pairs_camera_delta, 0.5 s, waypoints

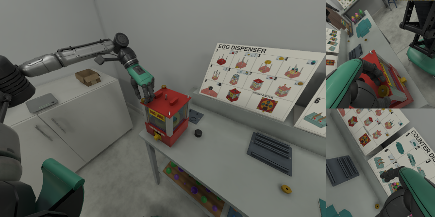R 581 89 206, 4 77 64, 16 -64 75, 96, tips 15 -12 123, 24 106 124, 6 106 126, -10 41 66, -22 39 60. L -86 -43 505, 1 76 65, -78 -40 48, 32, tips 15 -23 125, 23 -70 125, 6 -70 126, -10 -40 66, -22 -39 60. Base. Head 25 34. Camera 1315, -5 -76 -65

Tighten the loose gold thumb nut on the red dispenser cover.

R: position x=+0 y=+0 z=+0 grip=-1 thumb thumb_x=+0 thumb_y=+0 thumb_z=+0 index index_x=+0 index_y=+0 index_z=+0 middle middle_x=+0 middle_y=+0 middle_z=+0 ring ring_x=+0 ring_y=+0 ring_z=-1 little little_x=+0 little_y=+0 little_z=+0 | L: position x=+1 y=-2 z=+0 rotation rx=-1.0 ry=-45.1 rz=-39.6 grip=+1 thumb thumb_x=+0 thumb_y=+0 thumb_z=+0 index index_x=+1 index_y=+1 index_z=+0 middle middle_x=+0 middle_y=+0 middle_z=+0 ring ring_x=+0 ring_y=+0 ring_z=+0 little little_x=+0 little_y=+0 little_z=+0 | base forward=+0 left=+0 turn_left=+0.0 | head pan=-0.1 tilt=+0.0
